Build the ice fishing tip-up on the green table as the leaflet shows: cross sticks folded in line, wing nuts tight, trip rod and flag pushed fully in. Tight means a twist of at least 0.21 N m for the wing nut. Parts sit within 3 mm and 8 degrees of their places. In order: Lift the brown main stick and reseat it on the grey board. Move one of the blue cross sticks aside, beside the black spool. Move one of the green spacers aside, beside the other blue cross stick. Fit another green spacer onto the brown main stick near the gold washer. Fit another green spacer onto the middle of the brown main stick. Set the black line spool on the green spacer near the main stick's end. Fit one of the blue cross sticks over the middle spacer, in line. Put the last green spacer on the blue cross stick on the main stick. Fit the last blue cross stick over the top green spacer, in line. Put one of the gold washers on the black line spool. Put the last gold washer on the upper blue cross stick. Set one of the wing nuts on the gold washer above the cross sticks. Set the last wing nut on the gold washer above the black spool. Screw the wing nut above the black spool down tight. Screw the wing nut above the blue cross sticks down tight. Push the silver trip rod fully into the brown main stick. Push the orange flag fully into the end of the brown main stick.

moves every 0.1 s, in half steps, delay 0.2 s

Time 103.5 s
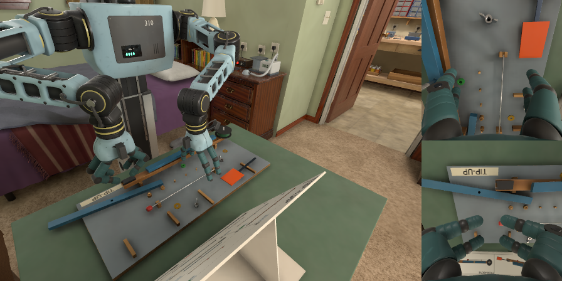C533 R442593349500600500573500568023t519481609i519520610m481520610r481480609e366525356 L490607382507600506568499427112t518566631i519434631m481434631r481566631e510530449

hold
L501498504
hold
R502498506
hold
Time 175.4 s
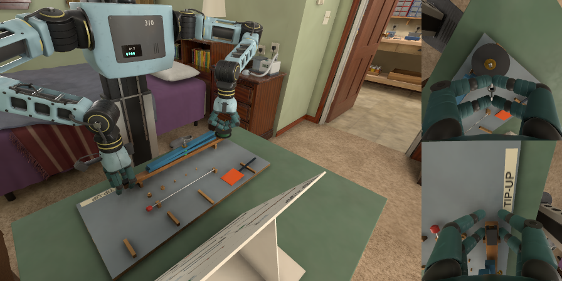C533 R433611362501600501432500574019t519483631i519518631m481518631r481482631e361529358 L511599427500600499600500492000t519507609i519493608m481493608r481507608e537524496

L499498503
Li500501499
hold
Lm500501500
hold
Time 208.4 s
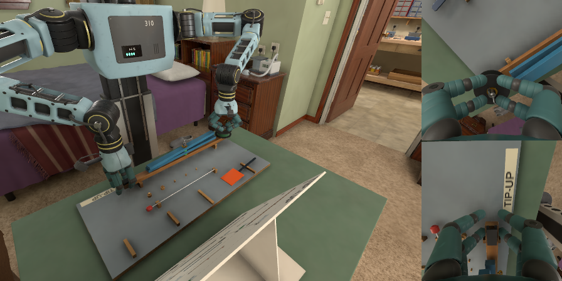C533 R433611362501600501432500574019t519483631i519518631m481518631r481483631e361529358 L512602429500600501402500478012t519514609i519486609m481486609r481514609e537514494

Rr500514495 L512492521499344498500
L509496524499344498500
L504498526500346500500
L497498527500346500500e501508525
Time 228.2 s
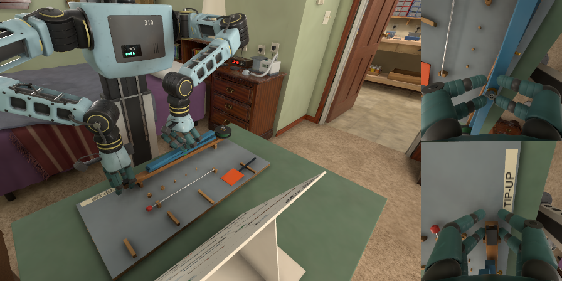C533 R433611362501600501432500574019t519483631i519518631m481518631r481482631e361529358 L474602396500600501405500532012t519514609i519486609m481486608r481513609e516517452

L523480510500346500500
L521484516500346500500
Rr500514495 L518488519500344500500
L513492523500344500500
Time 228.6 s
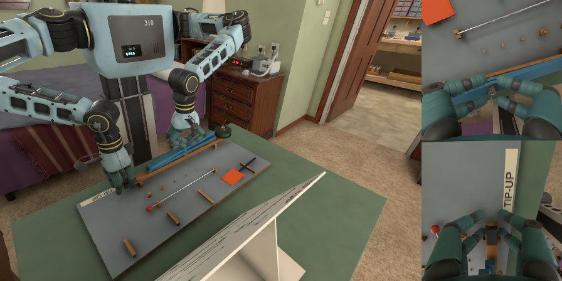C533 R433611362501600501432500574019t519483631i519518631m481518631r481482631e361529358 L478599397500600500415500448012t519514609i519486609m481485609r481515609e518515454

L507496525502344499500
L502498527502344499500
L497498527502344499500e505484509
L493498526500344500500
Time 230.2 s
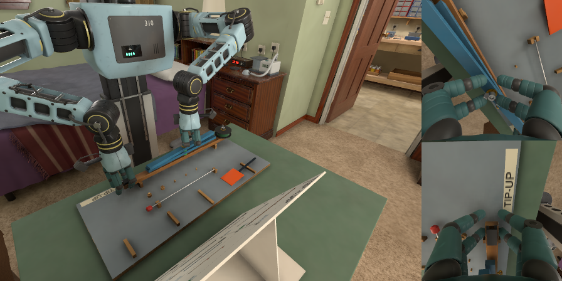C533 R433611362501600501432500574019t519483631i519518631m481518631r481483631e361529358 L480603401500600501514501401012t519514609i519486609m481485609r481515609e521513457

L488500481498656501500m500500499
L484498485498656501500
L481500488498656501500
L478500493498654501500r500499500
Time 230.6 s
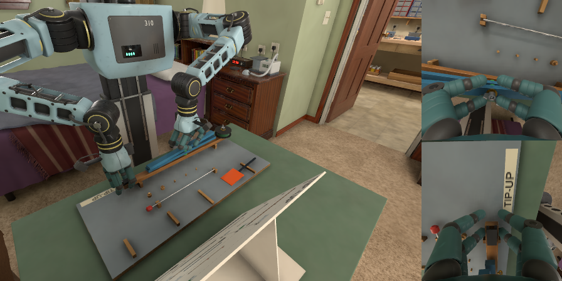C533 R433611362501600501432500574019t519483631i519518631m481518631r481483631e361529358 L479603398500600501432500427012t519514609i519486609m481485609r481515609e519515455

Rr500513495 L476498498498654501500m500501500e487500488
L476498505498656501500
L479498508500640500500
L491498505500558500500
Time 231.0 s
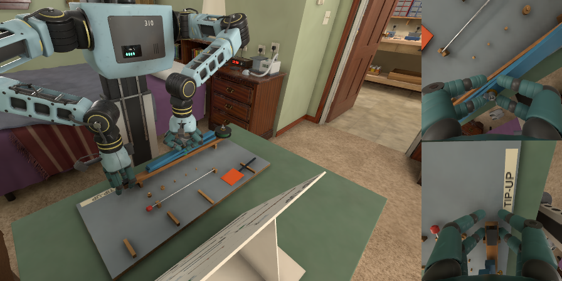C533 R433611362501600501432500574019t519483631i519518631m481518631r481482631e361529358 L475603396500600500400500507012t519514609i519486609m481485609r481515609e517517453

L507494502500460500500
L519488499500386500500
L523484500500354500500
L524482506500346500500
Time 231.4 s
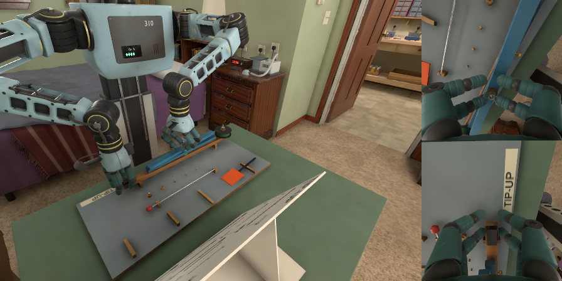C533 R433611362501600501432500574019t519483631i519518631m481518631r481482631e361529358 L474602396500600500405500531012t519514609i519486609m481486609r481515609e516517452

L523482510500346500500e511482511
L521484516499346498500
L518486519499346498500
L513492523499344498500
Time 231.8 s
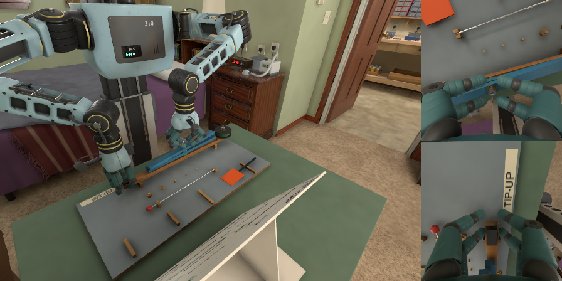C533 R433611362501600501432500574019t519483631i519518631m481518631r481482631e361529358 L478600397500600500415500447012t519514609i519486609m481486609r481514609e518515454

L507494525500344500500
L504498526500344500500
L498500529500344500500
L493500526500344500500e501486504
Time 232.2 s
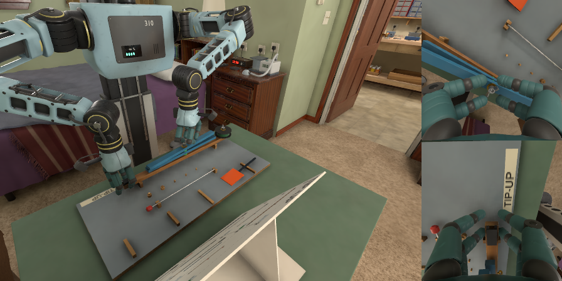C533 R433611362501600501432500574019t519483631i519518631m481518631r481482631e361529358 L480598400500600500488500401012t519514609i519486609m481486609r481514609e520512457

L488500524500344500500e497488499
L482504520500346500500e493490494
L480512516501354502500e493498492
L485510512501394502500
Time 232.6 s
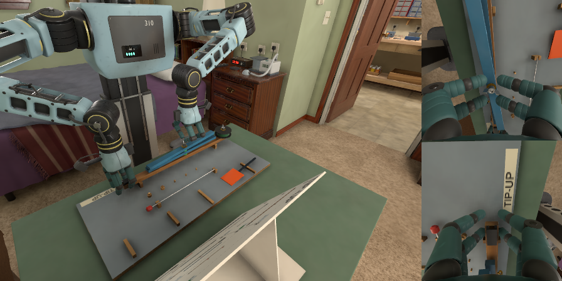C533 R433611362501600501432500574019t519483631i519518631m481518631r481482631e361529358 L479598404500600500570500428012t519514609i519486609m481486609r481514609e521509458

L492506507
L498502505500478500500
Rr500514496
hold
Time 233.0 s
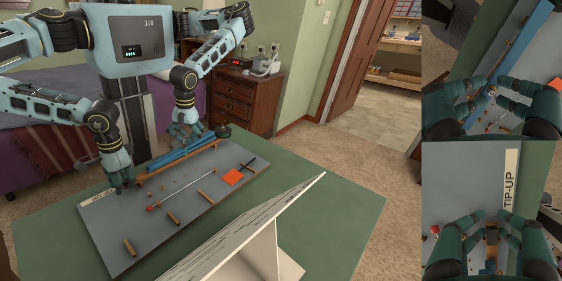C533 R433611362501600501432500574019t519483631i519518631m481518631r481482631e361529358 L476600405500600500597500477012t519514609i519486609m481486609r481514609e520509457

Rm500487496 L501498502
L504504500500528500500
L511514496500574500500
L516518492500618500500
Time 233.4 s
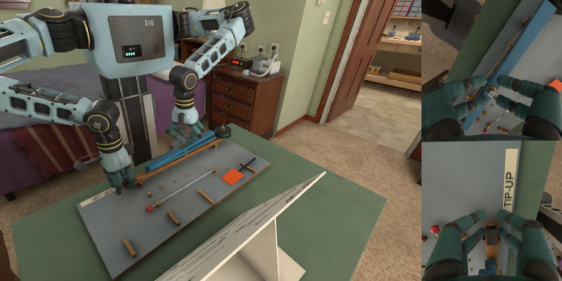C533 R433611362501600501432500574019t519483631i519518631m481518631r481483631e361529358 L476600405500600500597500478012t519514609i519486609m481486609r481514609e520509457

L517514489500644500500
L516508485500654500500m500499500
Rr500513494 L513504482500656500500r500501500
Rm500487495 L507502478500656500500
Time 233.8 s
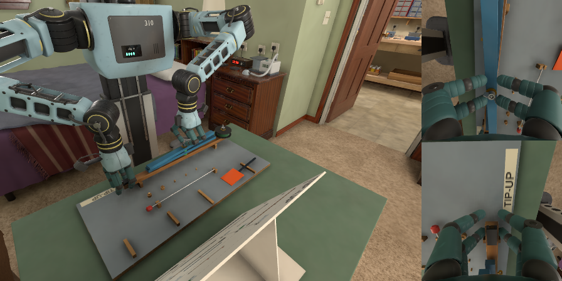C533 R433611362501600501432500574019t519483631i519518631m481518631r481483632e361529358 L479602404500600500565500424012t519514609i519486609m481486609r481514609e521511457

L500500478498656501500m500500501e489506487
L496498478498656501500
L490498480498656501500
L485500484498656501500
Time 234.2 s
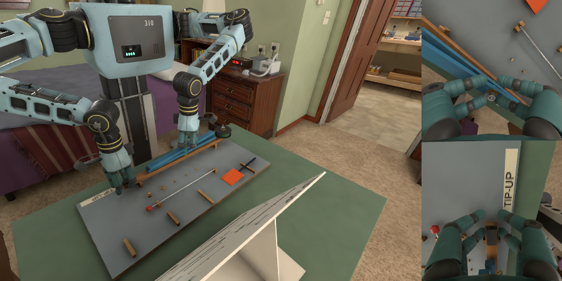C533 R433611362501600501432500574019t519483631i519518631m481517631r481482631e361529358 L480603400500600501481501402012t519514609i519486609m481485609r481515609e520514456

L482500487498654501500
L479500491498654501500r500499500
L477498496498656501500
L475500501500656500500m500501500
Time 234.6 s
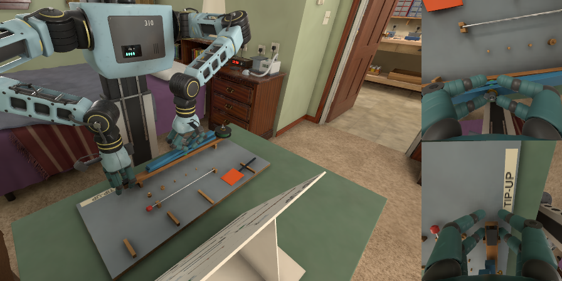C533 R433611362501600501432500574019t519483631i519518631m481517631r481482631e361529358 L477603397500600501412500453012t519514609i519486609m481485609r481515609e518515454

Rr500514495 L475500507500656500500
L484498508500602500500
Rm500488495 L499496503498508501500r500499499e500496500
L515492499498418501500e503492503
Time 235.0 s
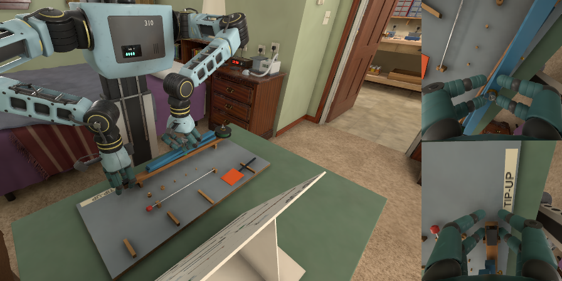C533 R433611362501600501432500574019t519483631i519518631m481517631r481482631e361529358 L473603396501600501408500539012t519514609i519486609m481485610r481515609e516517452

L523486498498366501500m500501499e507488506
L525482503500348500500m500500499e511486511
Rr500514495 L524480508500346500500e511484511
Rr500514496 L522482513500346500500e511480513
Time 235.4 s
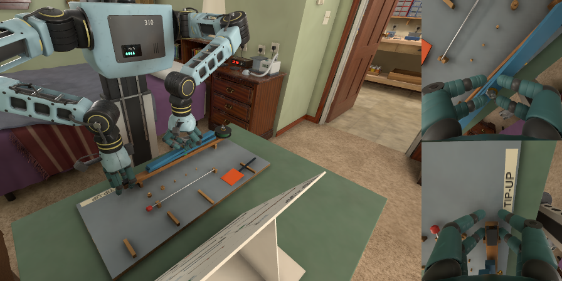C533 R433611362501600501432500574019t519483631i519518631m481518631r481482631e361529358 L475602396500600500400500500012t519514609i519486609m481486609r481514609e516516453

L519484516500346500500
L515490522500344500500
Rm500487496 L512494525500344500500
L504498528500344500500
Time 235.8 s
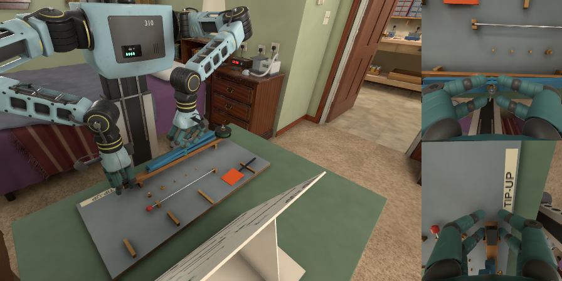C533 R433611362501600501432500574019t519483631i519518631m481518631r481483631e361529358 L479599398500600500437500423012t519514609i519486609m481486609r481514609e519512455

Rr500513495 L500498528502344499500
L495498526502344499500
L490498525502346499500e498484501
L484504521500346500500e494488496
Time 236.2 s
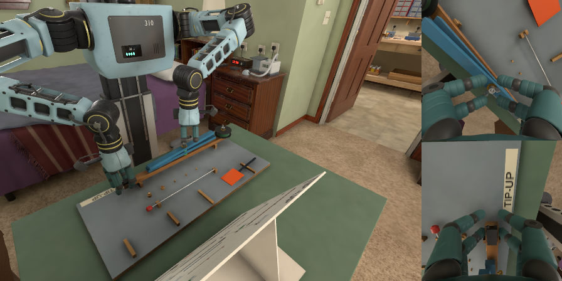C533 R433611362501600501432500574019t519483631i519518631m481518631r481483631e361529358 L480598402500600500532500405012t519514609i519486609m481486609r481514609e521510458

L481510518500346500500e490490491
L487518511500398500500
L500524504500492500500
L511522496500580500500
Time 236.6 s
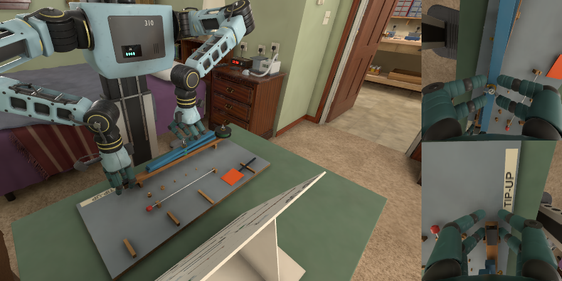C533 R433611362501600501432500574019t519483631i519518631m481518631r481483631e361529358 L477599405500600500589500454012t519514609i519486609m481486609r481514609e520508457

L517516489500632500500
L516506485500650500500
L512504481500656500500m500500501r500501501
L507500478500656500500
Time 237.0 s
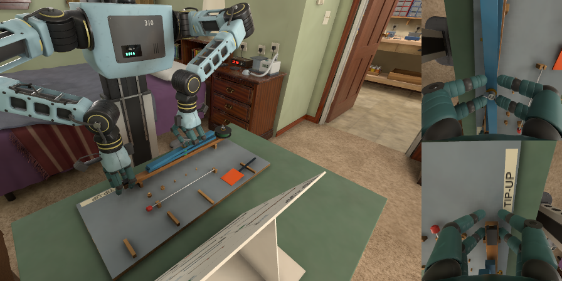C533 R433611362501600501432500574019t519483631i519518631m481518631r481483631e361529358 L479603404500600500565500424012t519514609i519486609m481485608r481514608e520510457

L500500478500656500500
L497500480500656500500r500500501
L490500480498656501500e485508484
L485500484498656501500
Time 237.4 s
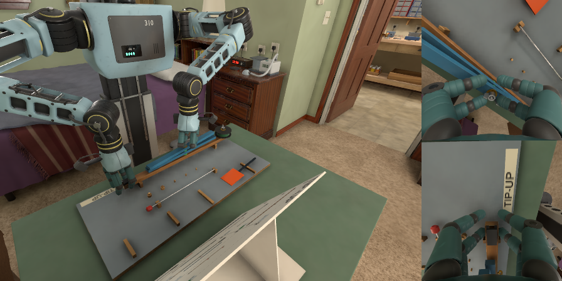C533 R433611362501600501432500574019t519483631i519518631m481518631r481483631e361529358 L480603400500600501481501402012t519514609i519486609m481485609r481515609e519513456

L482500486498654501500
L479500491498656501500
L477500496500656500500
L475498503500656500500
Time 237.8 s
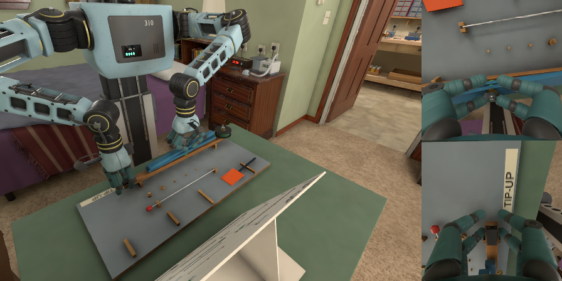C533 R433611362501600501432500574019t519483631i519518631m481518631r481483631e361529358 L477603397500600501412500453012t519514609i519486609m481485609r481515610e517514453

Rr500513494 L475500507500654500500
L480500510498628501500r500499499
L488500509499582503500
Lr500499499
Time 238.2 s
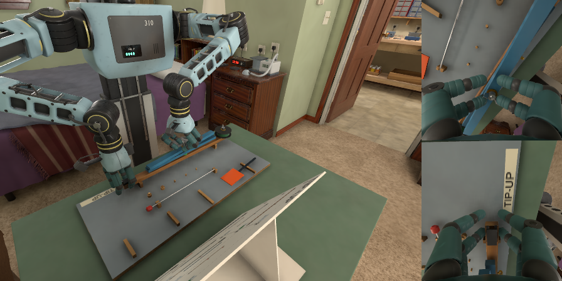C533 R433611362501600501432500574019t519483631i519518631m481518631r481483631e361529358 L473603397501600500408500539012t519514609i519486609m481485609r481515610e516516452

hold
Rm500487495r500513495 L501498502500502500500
hold
L501498502500492500500m500501499
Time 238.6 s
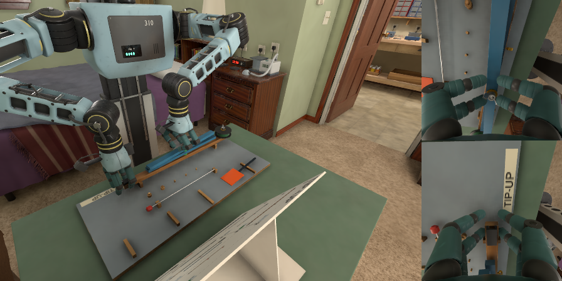C533 R433611362501600501432500574019t519483631i519518631m481518631r481482631e361529358 L472603397500600500421500561012t519514609i519486609m481485609r481515609e516516452

L508498499500450500500r500499499
L516494496500402500500e500494500
L522488496500366500500e504484505
L523484500499350498500
L524482506499346498500r500500501
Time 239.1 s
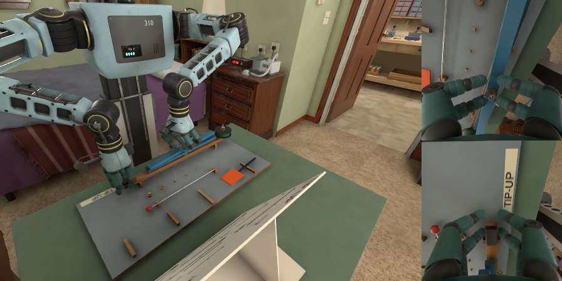C533 R433611362501600501432500574019t519483631i519518631m481517631r481482631e361529358 L473603397500600500409500541012t519514609i519486609m481486609r481514609e516516452

Rr500513495 L523480510499344498500
Rr500513496 L521484516500344500500
L518486519500346500500
L513492523500346500500
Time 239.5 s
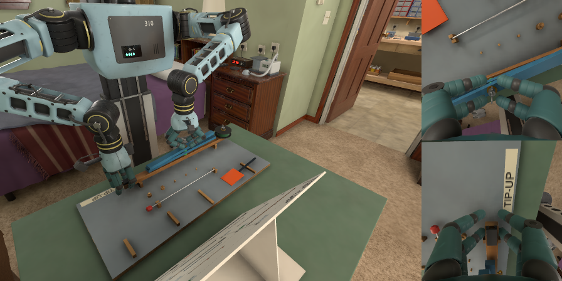C533 R433611362501600501432500574019t519483631i519518631m481517631r481482631e361529358 L477600397500600500410500457012t519514609i519486609m481486609r481514609e517513454

Rm500487496 L508496527500346500500e509482512
L502498527500344500500e505482509
L497498527500344500500e502482506
L493500526500344500500e499482503
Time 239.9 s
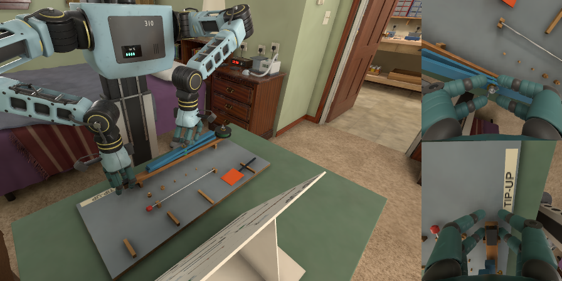C533 R433611362501600501432500574019t519483631i519518631m481517631r481482631e361529358 L480598400500600500476500403012t519514609i519486609m481486609r481514609e520510456

L488500524500344500500
L483506522501344502500
L482512515501360502500m500499500
L492522507502444499500
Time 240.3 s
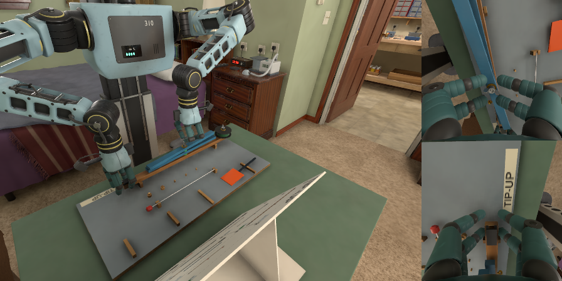C533 R433611362501600501432500574019t519483631i519518631m481517631r481482631e361529358 L479599404500600500561500421012t519514609i519486609m481486609r481514609e520507457

Rr500514495 L506526500502540499500
Rm500488495 L516520492500614500500
L517510487500644500500
L514502482500654500500
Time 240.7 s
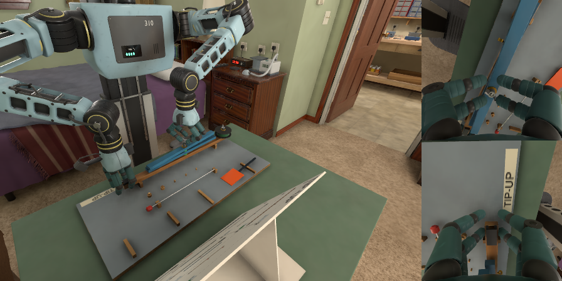C533 R433611362501600501432500574019t519483631i519518631m481517631r481482631e361529358 L477602405500600500589500455012t519514609i519486609m481485609r481514609e519508456

L509502479500656500500
L503500480500656500500m500501500r500500499e492512490
L499500479498656501500m500501500e489508487
L492500479498656501500m500501501
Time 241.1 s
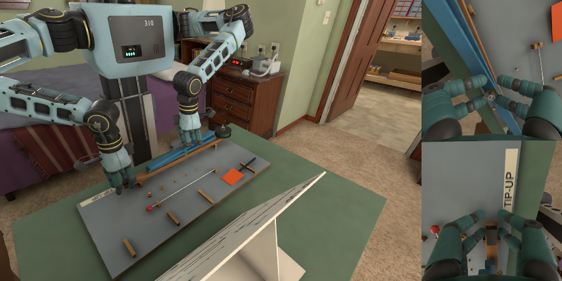C533 R433611362501600501432500574019t519483631i519518631m481517631r481482631e361529358 L480603402500600501525501403012t519514609i519486609m481485609r481514609e519511456

L488500481498656501500
L484500485498656501500
L481500488500654500500
Rm500488496 L476500494500654500500
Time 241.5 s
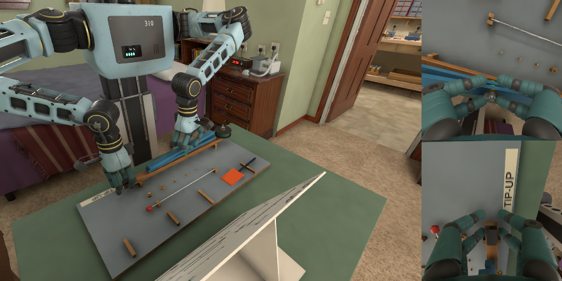C533 R433611362501600501432500574019t519483631i519518631m481517631r481482631e361529358 L479603398500600501440501420012t519514609i519486609m481485609r481515609e518513454

Rr500514495 L476500498500654500500m500501500
L476498505498656501500
L479498508499640503500
L491498505498558501500e497496497
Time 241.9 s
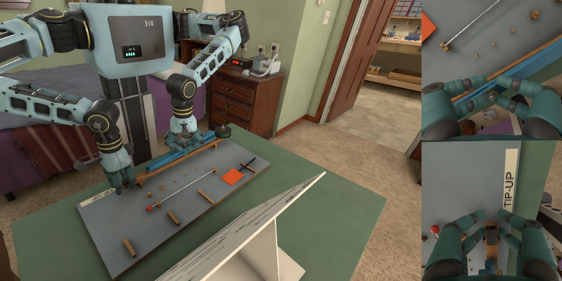C533 R433611362501600501432500574019t519483631i519518631m481518631r481482631e361529358 L475603396501600501400501495012t519514609i519486609m481485610r481515609e516515452

L507494502500462500500r500499500
L519488499500386500500
L523482500500354500500
L524480506500346500500m500500499
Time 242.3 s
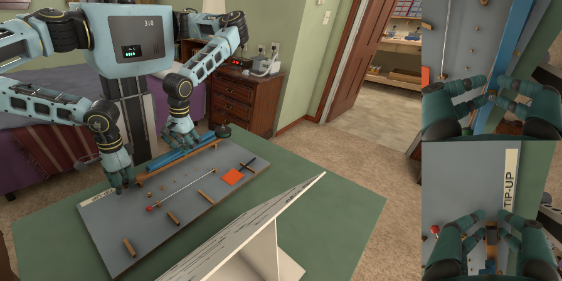C533 R433611362501600501432500574019t519483631i519518631m481518631r481482631e361529358 L473603397500600500408500540012t519514609i519486609m481486610r481515609e515515452

L523482510500346500500
L521484516500344500500r500501500
L518488519500344500500m500499500e509476512
L513492523500344500500e505476509
